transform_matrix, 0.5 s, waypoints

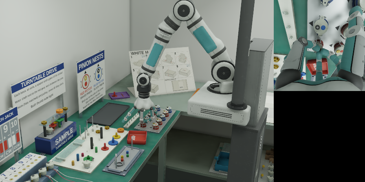R 438 120 36, 0 0 -100, -77 64 0, 5, tips 0 -10 132, 103 -33 138, 7 9 133, -7 8 132, -105 -34 136. Camera -348 1736 885, 43 -83 -35, -89 -46 0
matrix: -0.641 -0.767 -0.002 0.438 -0.767 0.641 -0.005 0.120 0.005 -0.001 -1.000 0.036; gripper: 0.005; thumb: 0.000 -0.010 0.132; index: 0.103 -0.033 0.138; middle: 0.007 0.009 0.133; ring: -0.007 0.008 0.132; little: -0.105 -0.034 0.136

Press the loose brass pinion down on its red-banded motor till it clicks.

matrix: -0.584 -0.812 0.003 0.446 -0.812 0.584 -0.003 0.120 0.001 -0.004 -1.000 0.049; gripper: 0.002; thumb: 0.000 -0.008 0.131; index: 0.102 -0.033 0.138; middle: 0.005 0.008 0.131; ring: -0.006 0.008 0.131; little: -0.102 -0.033 0.138
